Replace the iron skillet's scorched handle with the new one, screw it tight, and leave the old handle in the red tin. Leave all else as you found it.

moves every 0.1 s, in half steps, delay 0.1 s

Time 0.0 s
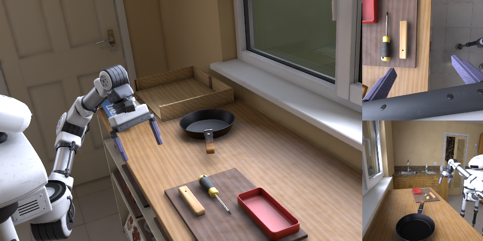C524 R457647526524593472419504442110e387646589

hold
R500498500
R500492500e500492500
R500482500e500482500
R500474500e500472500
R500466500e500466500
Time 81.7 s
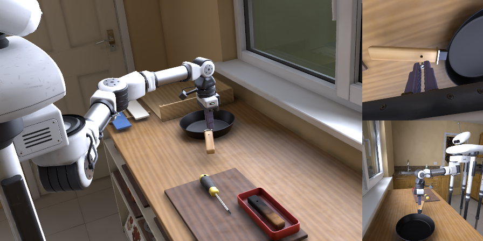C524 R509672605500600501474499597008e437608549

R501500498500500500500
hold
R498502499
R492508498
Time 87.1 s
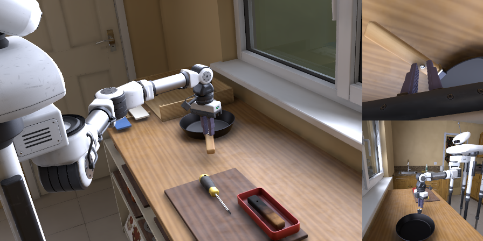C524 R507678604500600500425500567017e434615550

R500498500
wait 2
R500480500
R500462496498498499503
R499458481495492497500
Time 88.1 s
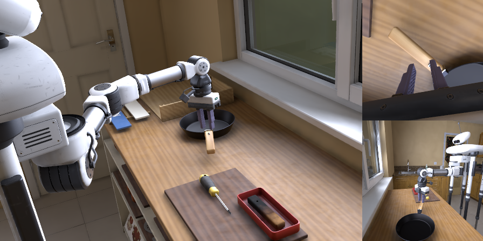C524 R507668597503600492419507558029e430611551

R488484405459460496506
R487488402457460499500
R487496402454460500503
R487506402452460504500
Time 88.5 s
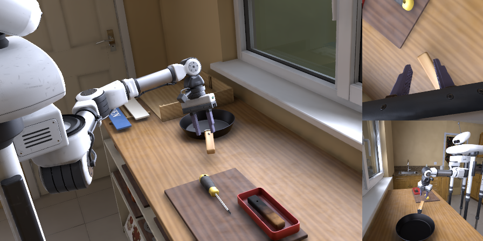C524 R504666578512594467406522528043e419615551

R488516405451460507500
R489524407450464509500
R488530409450466512500
R489532415451470514500
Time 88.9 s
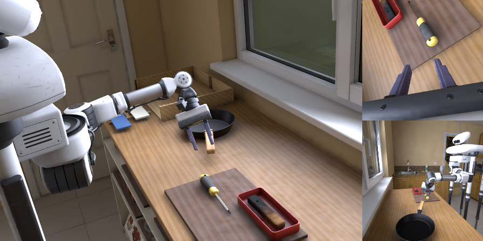C524 R501668557522578442402521492046e407626550

R492530423456474515500
R492524439465482510500
R492516459476488507500
R495510479486494504500e490506497
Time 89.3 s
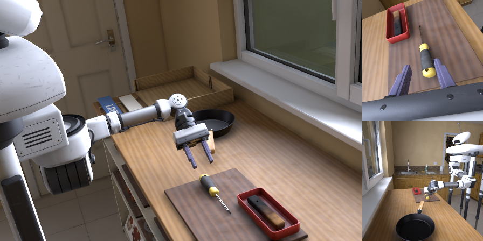C524 R499674541528560425405504469046e400637546

Re497498501
hold
hold
R506520489
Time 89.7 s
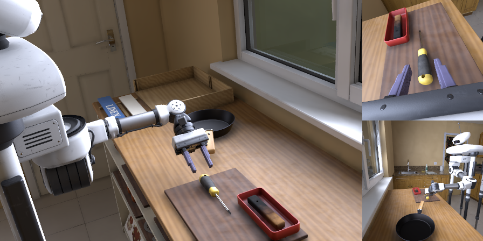C524 R499676538529556422406501466046e399639546

R511540479499502502500
R512548477
R510544482502502501500
R508536486
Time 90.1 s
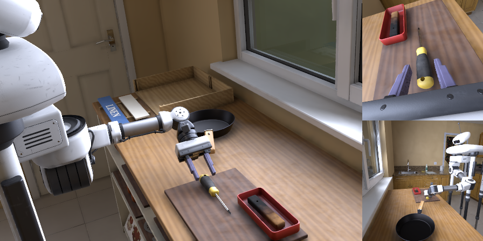C524 R500682534527556422406500467046e400642545

R506528489
R502516496
R500506500
hold
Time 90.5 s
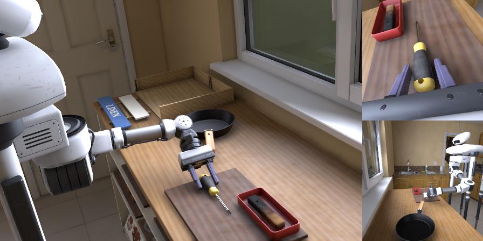C524 R502689532527556422405500467046e401645544

R500500500500500500497
hold
hold
hold
R500500500500500500497
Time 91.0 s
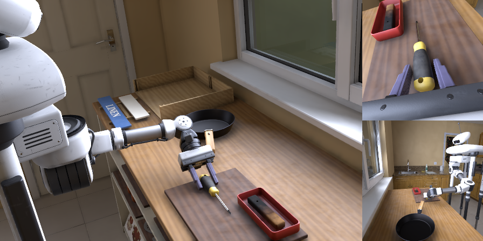C524 R501689532527556422405500467043e401645544

hold
R500500500500500500497
hold
R500500500500500500497
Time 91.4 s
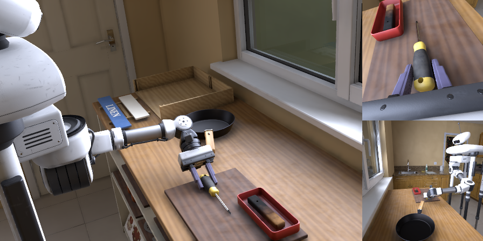C524 R501689532527556422405500467037e401645544

hold
R500500500500500500497
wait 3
R500480500507500504500
R499458502515500506500
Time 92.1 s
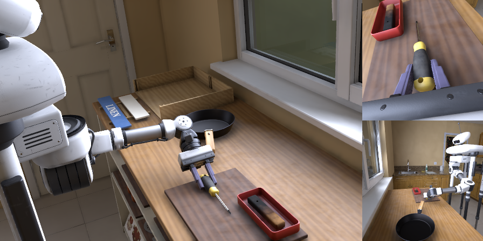C524 R501689532527556422405500467033e401645544

R497440505525500509500
R497432510533500511500
R496434512538500514500
R495442513540500515500
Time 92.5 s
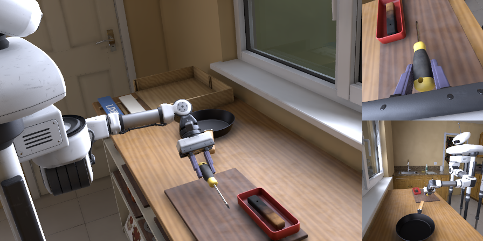C524 R501679533524568431405500467033e400632547

R495448513542500516500
R496452512542502516500
R499456506542502516500
R499464502542500514500
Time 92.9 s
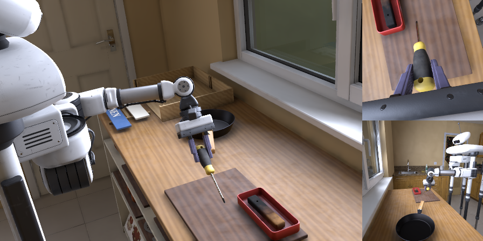C524 R500665537513590459405499468033e401612549

R500470496542500514500
R502472492542500516500
R504476488542500516500
R503478486542500516500e547456494
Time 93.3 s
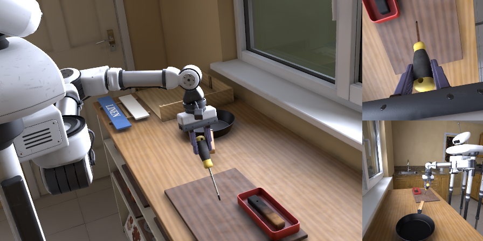C524 R500658536503600491405500468033e407594547

R503478486542500516500e554488502
R506478485542500514500e561484497
R506480485541500513500e562462486
R504480484538500514500e563452480
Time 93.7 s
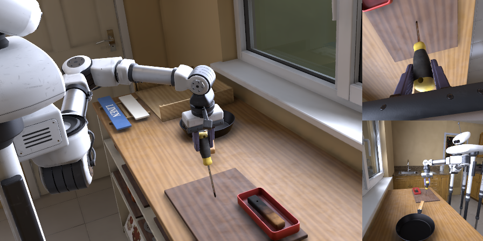C524 R501653533492597523405500468033e419586546

R502486488530500512500e555464482
R502498492522500510500e543492492
R502510496512500504500e527510501
R501520498502500501500e512514504
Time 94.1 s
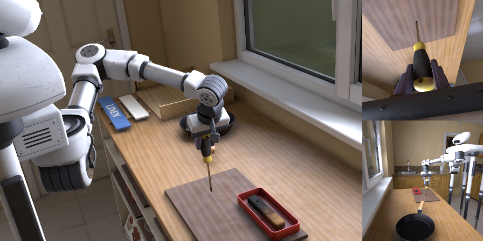C524 R502650531484587546405500468033e431580543

R501514498490500497500e491516509
R502518496477500492500
R502520496465500488500
R502520496458500486500
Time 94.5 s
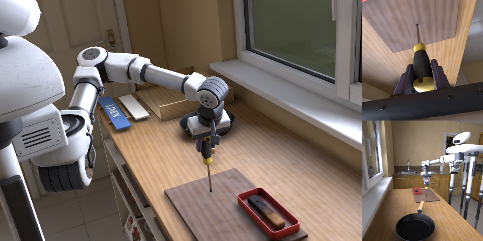C524 R502652530486590541405500468034e429583544

R503520495454500484500
R503520495457500483500
R503518495465500485500
R502516496473500490500
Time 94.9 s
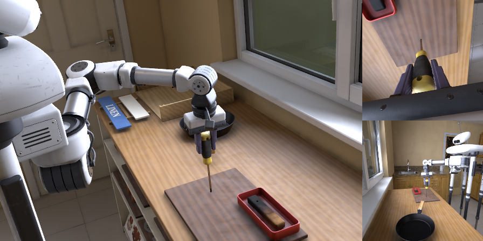C524 R503654529495599512405499468034e418593548

R503514499485500494500
hold
R503512499496500498500
hold
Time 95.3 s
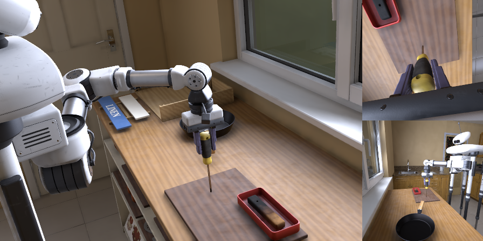C524 R503654529499600501405500468034e414598549

R502510501498496499490
R502500505498476499490
R502484513498454499490
R504464522498428499500
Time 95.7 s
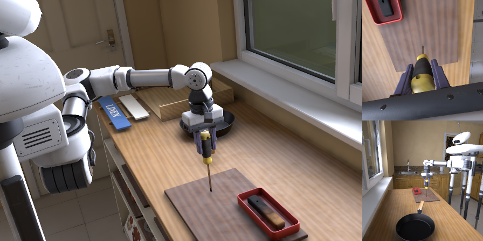C524 R503654529499600500408499461034e414597549

R503452531500410500500
R505450537500400500500
R505454541500396500500
R506460547500396500500e502478492
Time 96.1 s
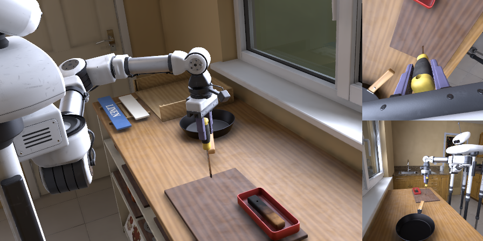C524 R504645535499600500450500414033e413589546

R506464551500396500500e505496498
R507472554500394500500e505488496
R505476557500394500500e508492498
R506480560500394500500e511502501
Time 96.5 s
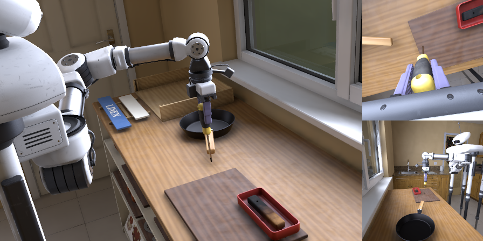C524 R505637547499600500527500404033e414585545

R509486564500394500500e514494499
R509490567500396500500e516484495
R507490567502396501500e519484494
R508492566502394501500e522500501
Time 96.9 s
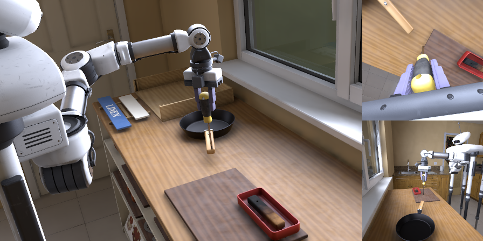C524 R507634560499600499588500453033e418584545

R508496566501394498500e522512505
R508500568500396500500e527508501
R507502567500396500500
R509502567500394500500
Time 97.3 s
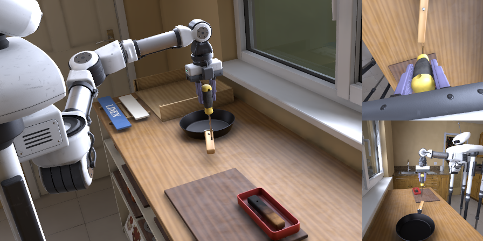C524 R509633577499600500592501539033e423584545

R508504568500394500500
R508506568500394500500
R508510566500396500500
R508510561500400500500
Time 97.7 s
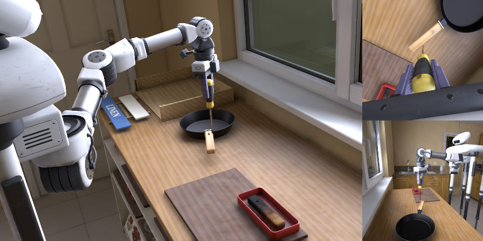C524 R511634592499600500535501594033e432585544

R507510558500410500500
R505508546500428500500
R503506531500450500500
R502502517502474501500
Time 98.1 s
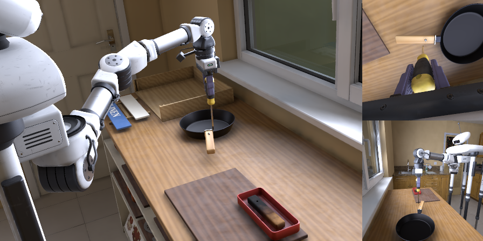C524 R512636603500600499474500597033e443588543

hold
hold
hold
R482506499499500497500
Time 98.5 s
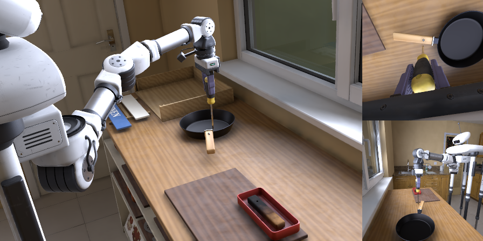C524 R512636604499600500468499595033e446589543

R469514499
R472512501
R490510501
R498510499
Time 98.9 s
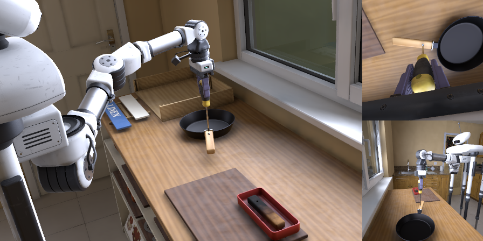C524 R507638604501600500467500595033e439589545

R500510500
hold
R500502500
hold
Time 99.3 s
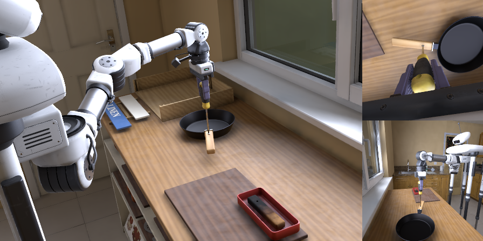C524 R507640605500600500468500595033e438589545

hold
R500500500500506500500
R498502499500538500500
R498502499500574500500
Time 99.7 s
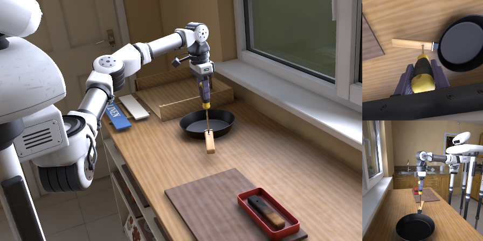C524 R507640604500600500469500595033e438589545

R498504499500590500500
R498504499502592501500
R498504499503594499500
R497504501503594499500
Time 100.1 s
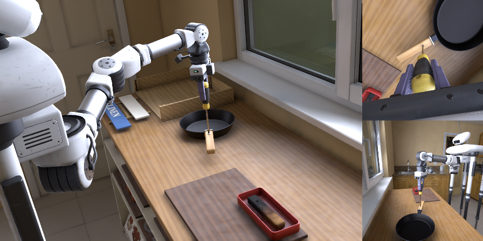C524 R507641604500600500530500595033e438591546

R497504501500594500500
R499504502502592501500
R499504502502592501500
R499504502503594499500
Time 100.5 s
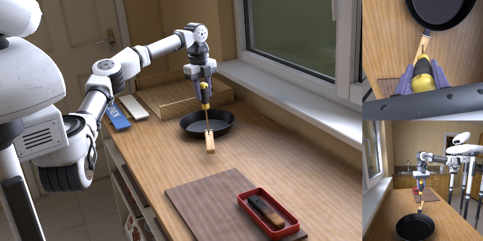C524 R507641604500600500585500552033e437592546

R499504502503594499500
R498504504503594499500
R498504504503594499500
R500506504503592499500
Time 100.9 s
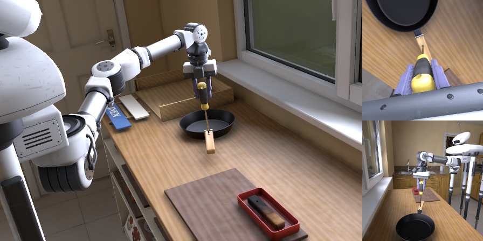C524 R506641604500600500597500475033e437593547

R501506503503592499500
R501504503503594499500
R503504504503594499500
R503504504503592499500
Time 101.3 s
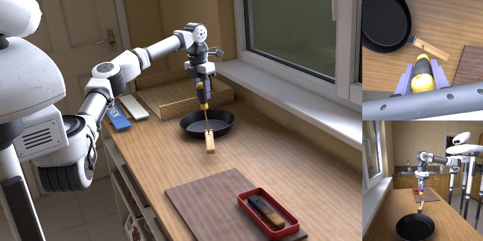C524 R506641605500600500557499418033e437595547

R504506502503592499500
R504504502503594499500
R504504502503594499500
R504504502501594498500
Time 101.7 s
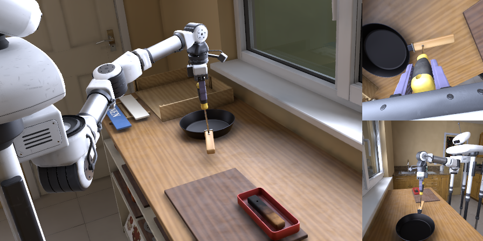C524 R506641605500600500490500400033e438596547

R502504501501594498500
R502504501501594498500
R502504501501594498500
R503504499503592499500
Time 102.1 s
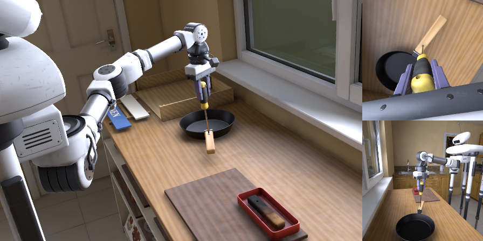C524 R507641605500600500428500431033e438597547

R503504499502592501500
R503504499500594500500
R503504499500594500500
R501504498501594498500
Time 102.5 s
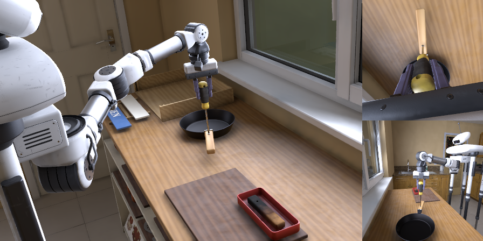C524 R507641605500600500401500486033e438597547

R501504498501594498500
R501504498502590501500
R501502498502560501500
R501502498500524500500
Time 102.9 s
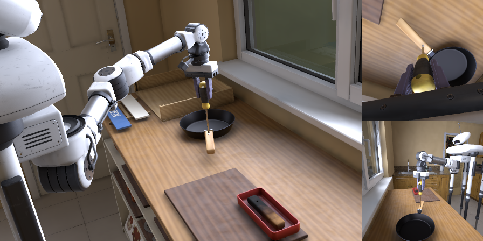C524 R507641605500600500415500553033e438598547

hold
hold
R500496500
R500492500500492500500
R500492500497450501500
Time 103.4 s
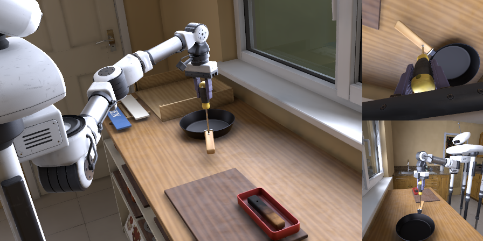C524 R507641605500600500421500562033e438598547

R500496500497406501500
R501498503497386501500
R499500502498382499500
R499500502498382499500
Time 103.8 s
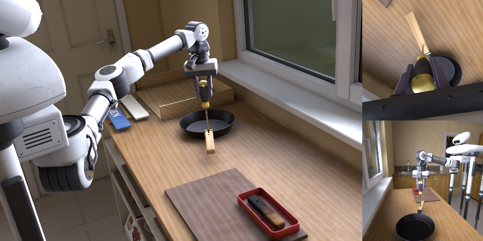C524 R507640605500600500402500518033e439597547

R497498501497382501500
R498498499497382501500
R498500499497382501500
R497500501497382501500
